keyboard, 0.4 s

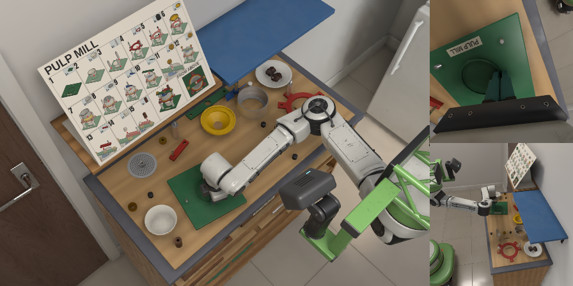R 2 1321 604, -2 100 3, 37 4 -93, 7. Base. Camera 1359, 0 85 53, 100 0 0

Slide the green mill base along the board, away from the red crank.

> d3 s6 x7
